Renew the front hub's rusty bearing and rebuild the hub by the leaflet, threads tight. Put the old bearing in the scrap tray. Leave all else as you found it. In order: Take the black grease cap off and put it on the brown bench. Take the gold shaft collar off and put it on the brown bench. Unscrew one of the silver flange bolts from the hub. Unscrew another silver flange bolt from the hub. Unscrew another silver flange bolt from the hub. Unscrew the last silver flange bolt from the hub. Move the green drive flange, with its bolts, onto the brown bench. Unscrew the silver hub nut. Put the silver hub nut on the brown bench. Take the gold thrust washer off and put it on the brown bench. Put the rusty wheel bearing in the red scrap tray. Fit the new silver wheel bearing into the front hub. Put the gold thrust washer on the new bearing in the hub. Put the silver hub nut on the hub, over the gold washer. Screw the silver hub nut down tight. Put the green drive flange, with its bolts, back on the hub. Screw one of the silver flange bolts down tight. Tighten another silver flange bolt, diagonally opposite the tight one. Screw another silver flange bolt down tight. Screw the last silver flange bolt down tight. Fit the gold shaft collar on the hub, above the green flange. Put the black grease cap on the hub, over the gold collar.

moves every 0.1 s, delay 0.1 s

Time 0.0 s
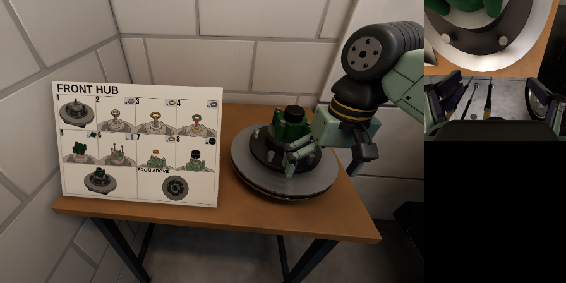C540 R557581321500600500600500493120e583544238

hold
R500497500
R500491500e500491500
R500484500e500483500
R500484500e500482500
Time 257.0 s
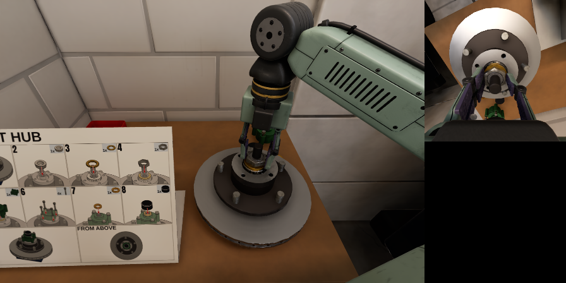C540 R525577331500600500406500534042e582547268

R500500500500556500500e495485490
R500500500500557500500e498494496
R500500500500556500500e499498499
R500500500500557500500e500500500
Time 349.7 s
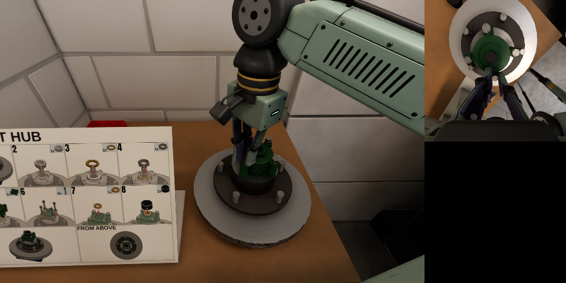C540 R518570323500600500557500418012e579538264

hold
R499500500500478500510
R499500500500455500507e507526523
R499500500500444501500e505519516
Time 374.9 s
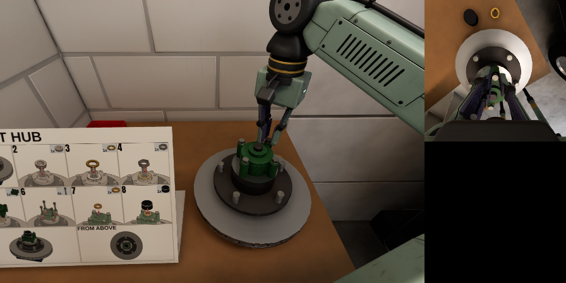C540 R533570339500600500581500442013e581545271

R499500500500541500500
R500500500500556500500e495483488
R500500500500558500500e498495496
R500500500500559500500e499498499
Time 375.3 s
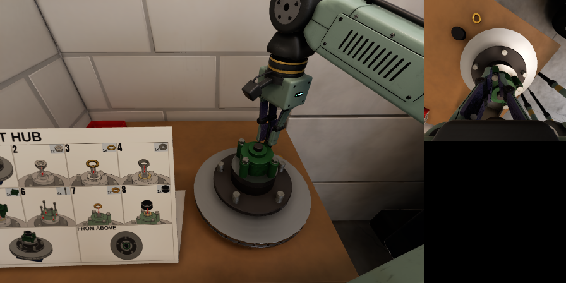C540 R533570339500600500536500407012e579540267

R500500500500557500500e499498499
R500500500500558500500e500499500
R500500500500554500500e501503502
R500500500500534500500
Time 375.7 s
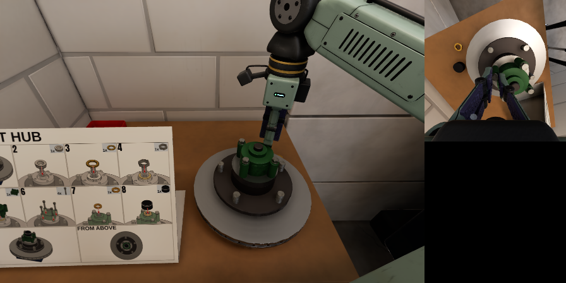C540 R533570339500600500455500411012e579539267

R500500500500513500500
hold
hold
R500500500500478500510
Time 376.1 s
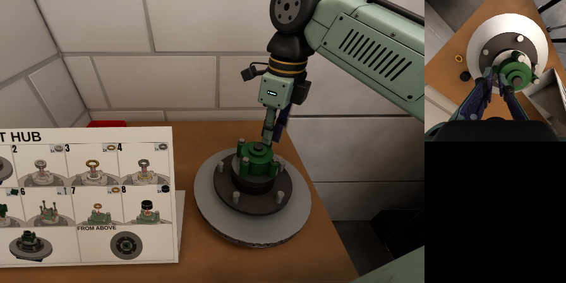C540 R533570339500600500438500422012e579539267

R500500500500456500507e503509507
R500500500500446500500
R500500500500446500500e501505504
R500501500500446500500e501505503
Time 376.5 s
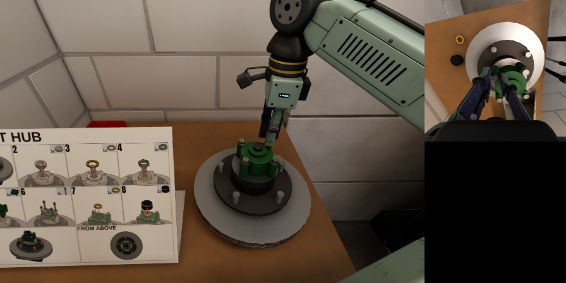C540 R533570339500600500493500400019e580543270

R500500500500447500500e500501501
R500500500500446500500e500499499
R500500500500448500488e500501501
R500500500500461500500e500501501
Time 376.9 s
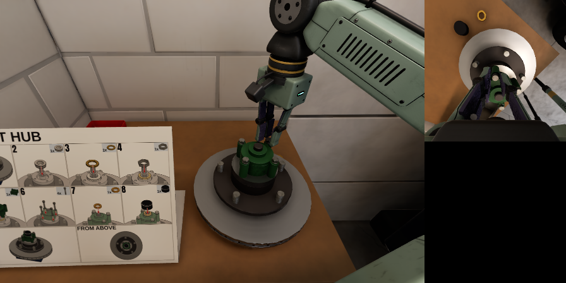C540 R533570339500600500564500423019e580544270

R500500500500480500500
R500500500500514500500
R499499500500542500500e494479486
R499499500500556500500e494481487
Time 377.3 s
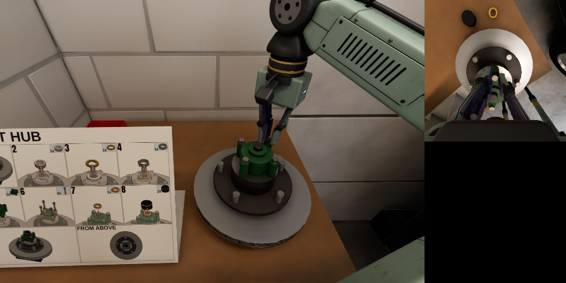C540 R533570339500600499570500429012e580543270

R500499500500556500500e498493495
R500499500500557500500e500501501
R500499500500557500500e500500501
R500499500500557500500e499499500
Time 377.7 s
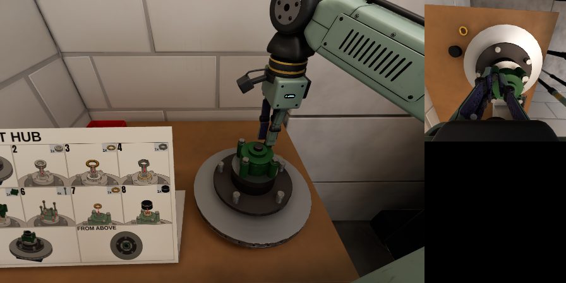C540 R533570339500600500495500400012e579539267

R500499500500555499500e500500501
R500499500500534500500
R500499500500513500500
R500499500500502500500
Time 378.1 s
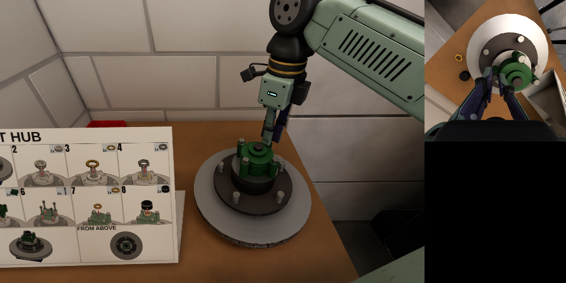C540 R533571339500600500438500421012e579539267

hold
R500499500500497500510
R500499500500478500507
R500499500500458500500e503510507
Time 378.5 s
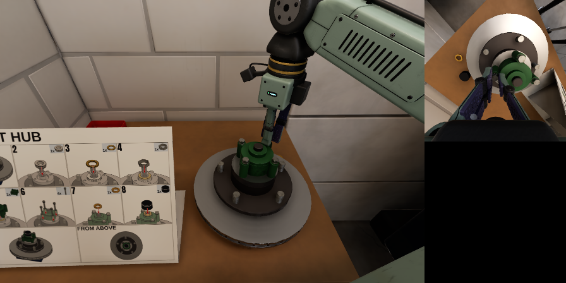C540 R533571339500600500442500419012e579539267

R500499500500449500500e503511508
R500499500500446500500e502508506
R500500500500445500500e501505504
R500501500500446500500e500501500
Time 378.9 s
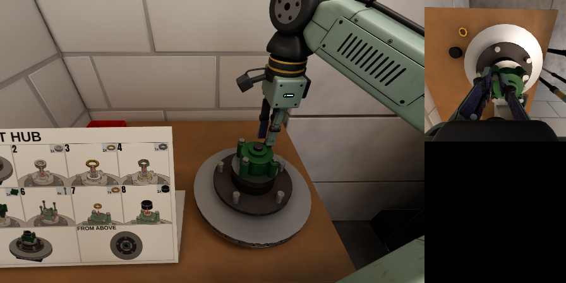C540 R533570339500600500512500401019e580544270

R500500500500446500500e500500500
R500500500500449500488e501502502
R500500500500461500500
R500500500500481500500e500499499
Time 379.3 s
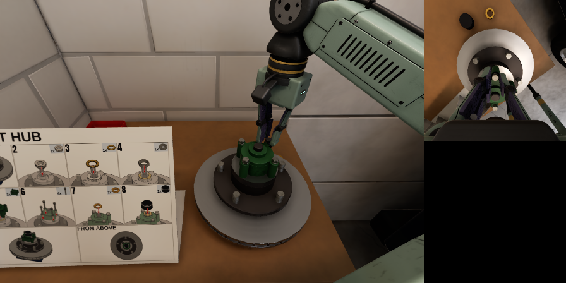C540 R533570339500600500576500436013e581545271

R500500501500513500500
R500500501500542500500
R500500501500556500500e495485490
R500500501500559500500e498494496
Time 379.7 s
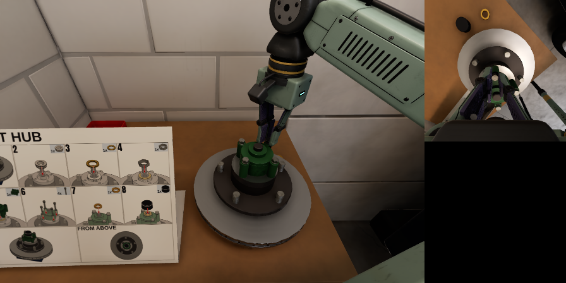C540 R533570339500600500556500417012e580541268

R500500500500559499500e500499499
R500500500500558499500e499497498
R500500500500557500500e498496497
R500500500500553500500e500499499
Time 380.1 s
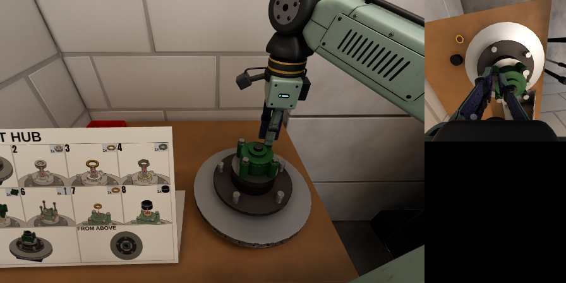C540 R533570339500600500474500403012e579539267

R500500500500535500500
Re501502501
R500500500500502500500
hold
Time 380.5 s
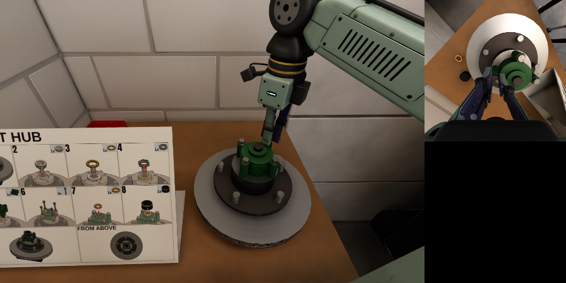C540 R533570339500600500438500422012e579539267

R500500500500497500510
R500500500500478500507
R500500500500458500500e504512507
R500500500500448500500e503510506
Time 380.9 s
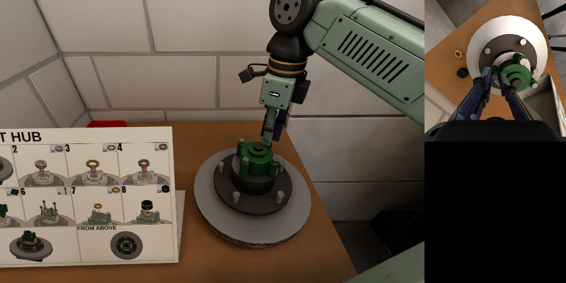C540 R533570339500600500455500411019e580541268

R500500500500446500500e501505504
R500500500500446500500e502507505
R501500500500446500500e501502501
R500500500500446500500e500498498
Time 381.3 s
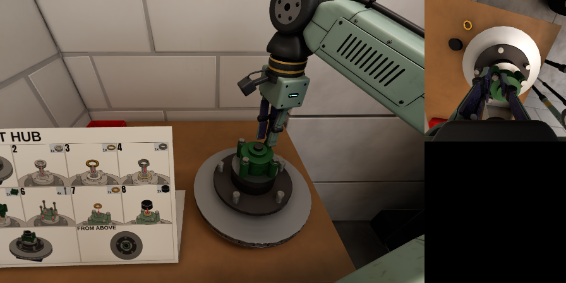C540 R533570339500600500531500405019e581544270

R500500500500449500488e500500500
R500500500500461500500
R500500500500482500500e500499498
R499500500500513500500
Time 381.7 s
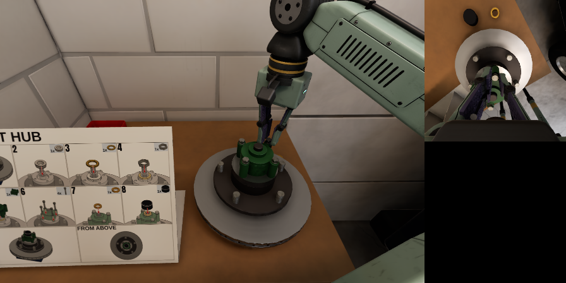C540 R533570339500600499581500442013e581545271

R499500500500541500500
R499500500500556500500e496486490
R499500500500558500500e498494496
R499500501500558500500e500499499
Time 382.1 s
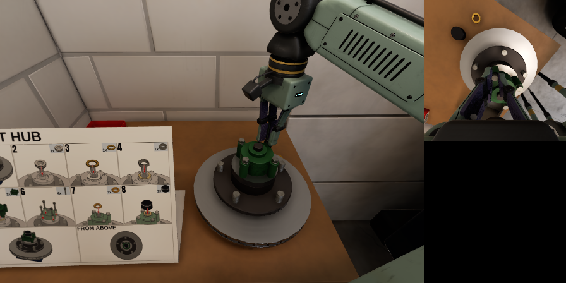C540 R533570339500600500536500407012e579540267

R499500501500558500500e500500500
R500500501500557500500e500500500
R500500501500554500500e499499500
R500500501500535500500
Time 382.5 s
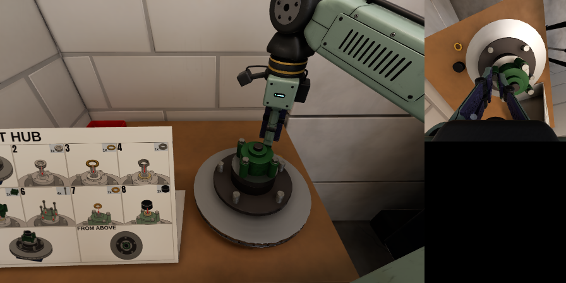C540 R533570339500600500456500410012e579539267

R500500500500514500500
hold
hold
R500500500500478500510
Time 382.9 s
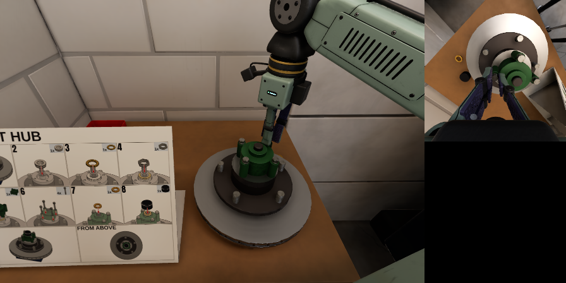C540 R533570339500600500437500422012e579538266

R500500500500456500507e506519514
R500500501500446500500e504513510
R500500500500446500500e503509506
R500500500500446500500e501505504
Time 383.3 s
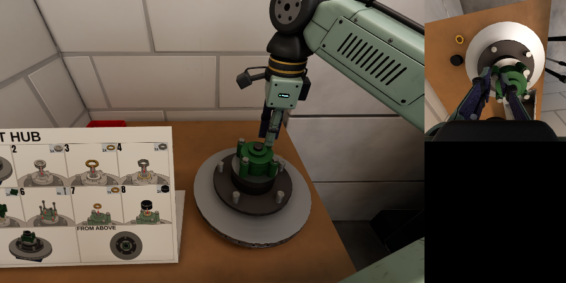C540 R533570339500600500492500400019e580543269

R500501500500446500500e500499499
R500500500500446500500e500500500
R500499500501449500488e500500500
R500500501500462500500
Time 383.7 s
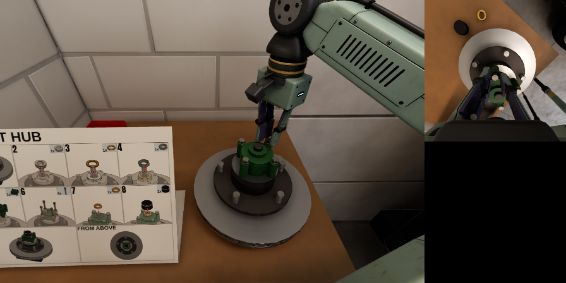C540 R533570339500600500565500424019e581544270

R500500500500482500500
R499500500500513500500e498492494
R499500500500541500500
R499500500500555500500e495485490
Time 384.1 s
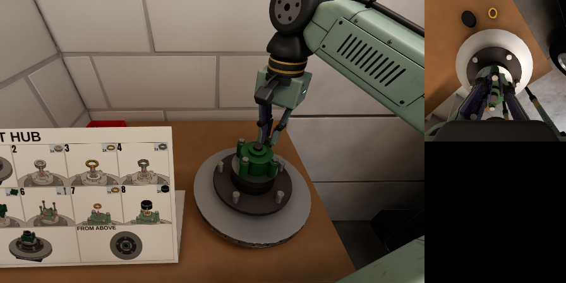C540 R533570339500600500570500429012e580544270

R500500500500557500500e497490493
R500500500500557500500e498494496
R500500500500559500500e499497498
R500500500500558500500e500500500
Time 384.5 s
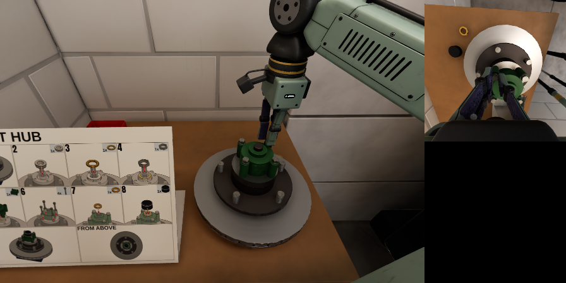C540 R533570339500600500496500400012e579539267

R500500500500555500500e500499500
R500500500500535500500
hold
hold
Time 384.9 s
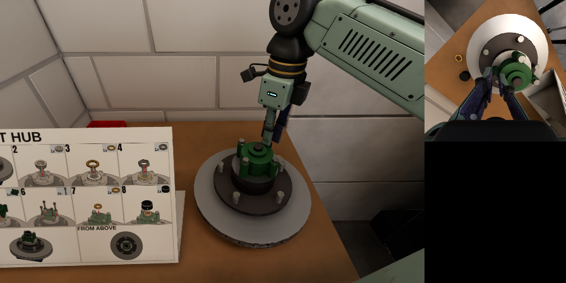C540 R533571339500600500438500422012e579538266

hold
R500500500500478500510
R500500500500456500507
R500500501500448500500e504514510
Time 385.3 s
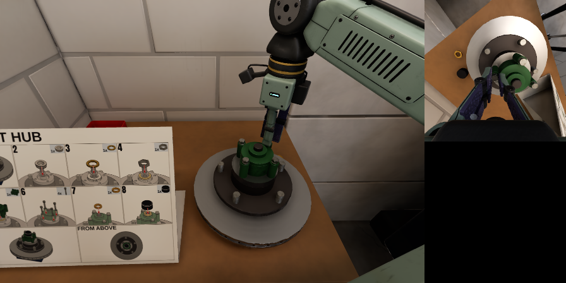C540 R533571339500600500455500411015e579540267

R500501500500446500500e501506504
R500500499500447500500e500502501
R500500500500446500500e500501501
R500500501500446500500e500500501
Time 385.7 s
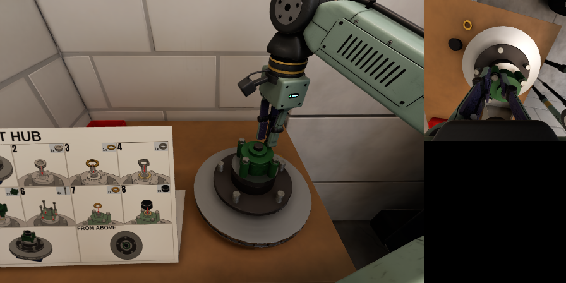C540 R533570339500600500531500405019e581544270

R500500500500449500488e500499499
R500500500500462500500
R500500500500482500500e501502501
R499500501500513500500
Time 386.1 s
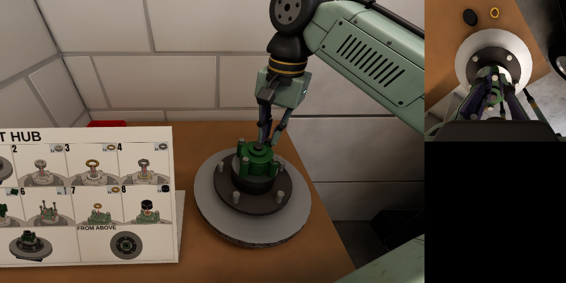C540 R533570339500600500581500442013e581545271

R499500500500541500500
R499500500501555500500e495485489
R499500501500558500500e498494495
R499500501500559500500e499497499
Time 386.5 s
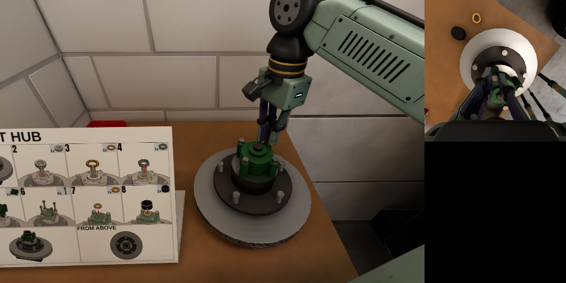C540 R533570339500600500537500407012e579540267

R500500501500559500500e500498499
R500500501500559500500e499497498
R500500501500554500500e498496497
R500500501500535500500
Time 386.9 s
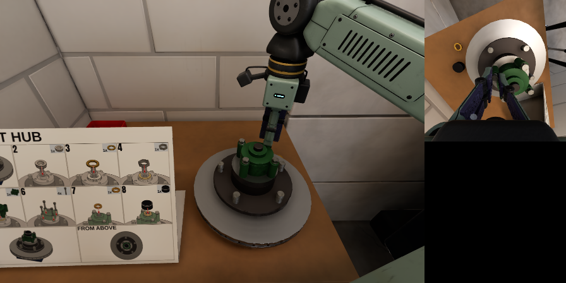C540 R533571339500600500455499411012e579539267

R500500500500513500500
hold
hold
R500500500500478500510
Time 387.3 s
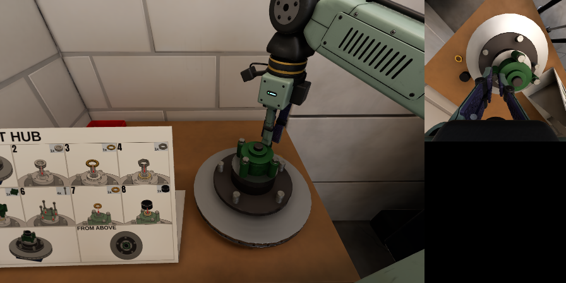C540 R533570339500600500438499422012e578538266

R500500500501456500507
R500500501501446500500e505515510
R500500500500447500500e502509507
R500500499500447499500e501504504
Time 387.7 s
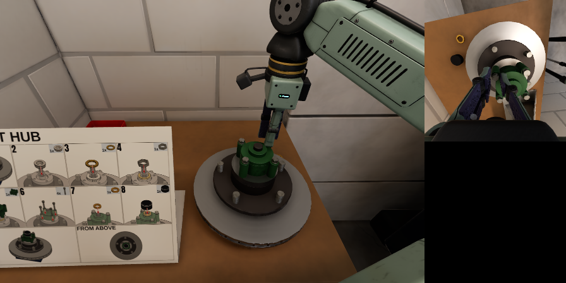C540 R533570339500600500493500400019e580543269

R500501500500447500500e500499500
R500500500500446500500e500500501
R500500500500449500488e499499500
R500500501500462500500e499499500
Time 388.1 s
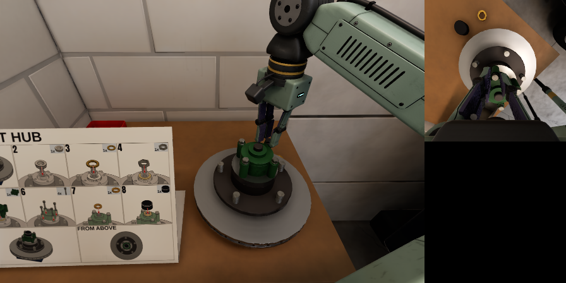C540 R533571339500600500565500424019e581545270

R500500500500481500500
R500500500500514500500
R499500500500542500500
R499500500500556500500e495483489
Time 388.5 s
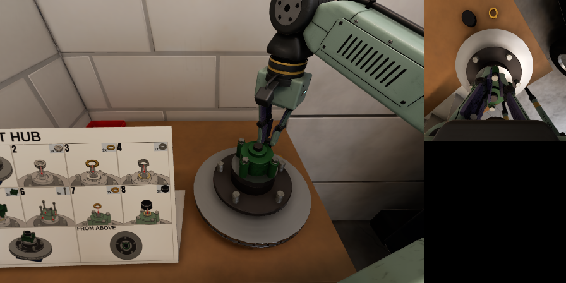C540 R533571339500600500570500429012e580544270

R500500500500557500500e497493496
R500500500500557500500e499498499
R500500500500558500500e499499501
R500500500500557500500e500500501
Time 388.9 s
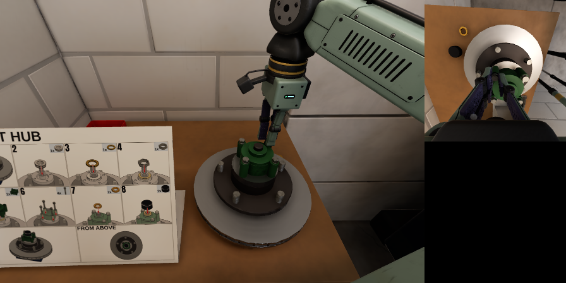C540 R533571339500600500494500400012e579539267

R500500500500553500500e500501502
R500500500500535500500
R500500500500514500500e500501501
hold
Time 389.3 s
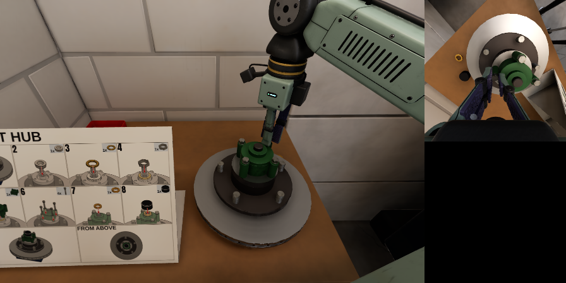C540 R533571339500600500438500421012e579539267

hold
R500500500500478500510e502507505
R500500500500456500507e502507506
R500500500500446500500
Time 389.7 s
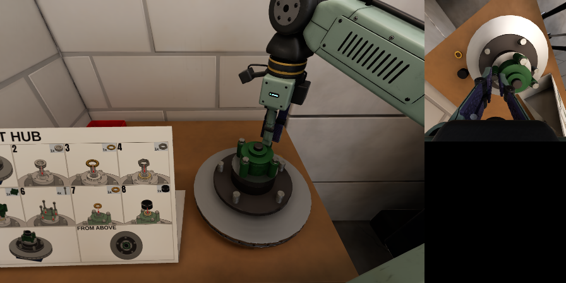C540 R533571339500600500455500411015e580541268

R500499500500446500500e503510508
R500500500500447500500e501505504
R500500500500447500500e499499500
R500500500500446500500e499499500
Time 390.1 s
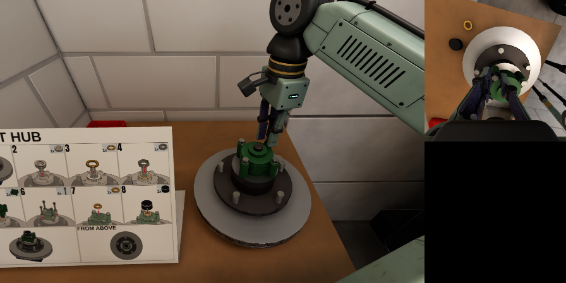C540 R533571339500600500530500405019e581545270

R500500500500448500488e500501502
R500500500500463500500
R500500500500481500500e500499499
R499500501500513500500
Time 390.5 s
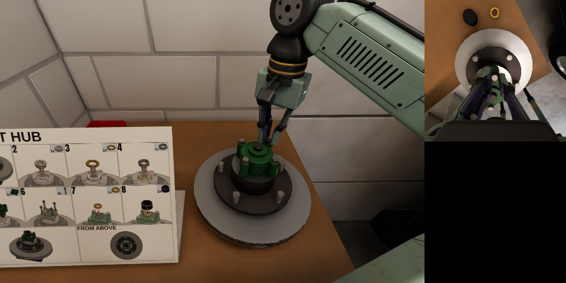C540 R533571339500600500581500441013e581546271

R499500501500541500500
R499500501500555500500e496487491
R499500501500559500500e497491494
R499500501500558500500e499496498
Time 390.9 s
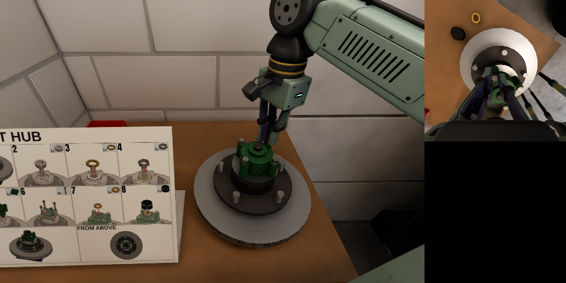C540 R533571339500600500537500407012e579540267

R500500501500559500500e499497498
R500500501500559500500e499499499
R500500501500554500500e500501501
R500500501500535499500e501502502
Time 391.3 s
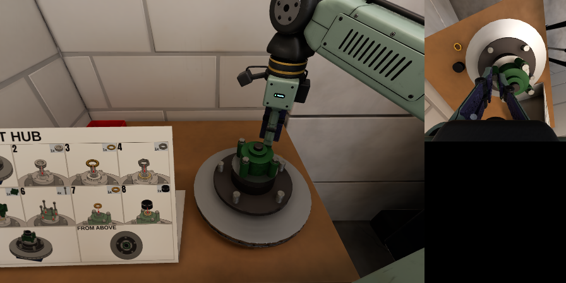C540 R533571339500600500455499411012e579538266

hold
R500500501501503500500
hold
R500500501500497500510
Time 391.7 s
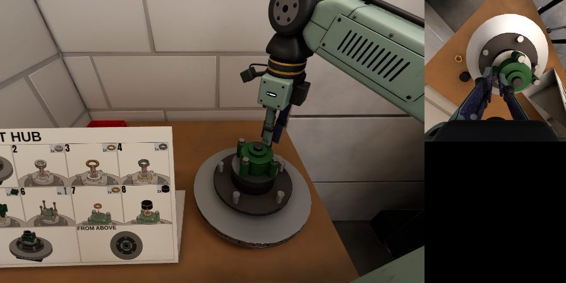C540 R533571339500600500438500422012e579539267

R500500501500479500507
R500500500500459500500e503509505
R500500500500448500500e503510506
R500500499500446500500e503508505
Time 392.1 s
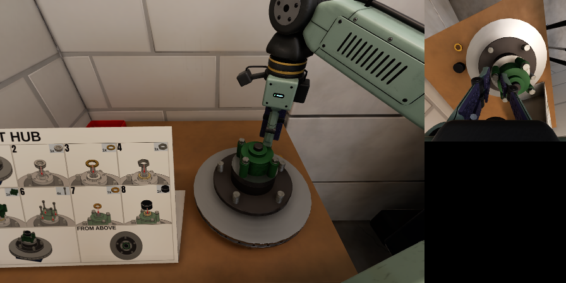C540 R533571339500600500473500404021e580542269

R500500500500446500500e503509505
R501500500500447500500e501502501
R500500500500446500500e499498498
R500500500500448500488e500500500
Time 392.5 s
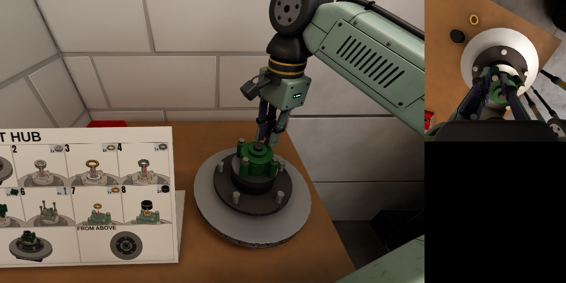C540 R533571339500600500549500413019e581545270

R500500500500461500500
R500500500500479500500e500498499
R499500500500498500500e496485490
R499500500500511500500e495482488
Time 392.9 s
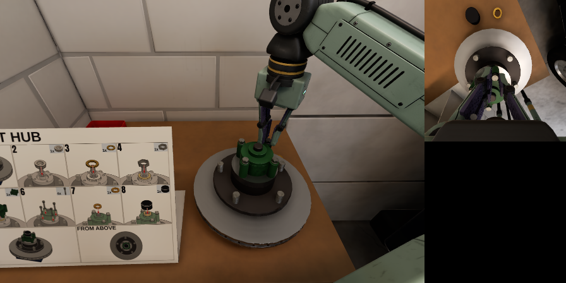C540 R533571339500600500583500444012e581545271

R500500500500510500500
hold
hold
R500500500500524500500e499497498
